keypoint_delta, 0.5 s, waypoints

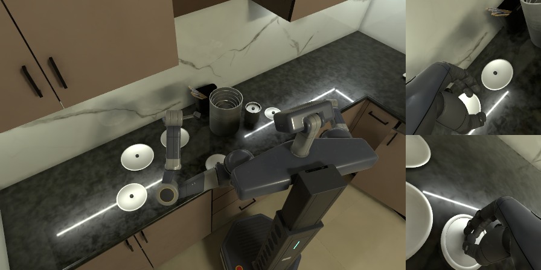R 666 1298 1240, 0 100 0, -21 0 98, 10, tips 15 32 124, 24 55 126, 6 59 125, -10 40 63, -21 39 57. L -145 983 855, 0 100 0, 26 0 -97, 33, tips 15 -22 125, 24 -71 125, 6 -71 126, -10 -40 66, -21 -39 59. Base. Camera 1321, -1 77 64, 100 2 0

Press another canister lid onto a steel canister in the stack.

R500483500497499510501499490t502518494i498490496m500491496r500501495l500501496 L501500500499499495497499504t500500500i500499500m500499500r500500500l500500500 B499501501
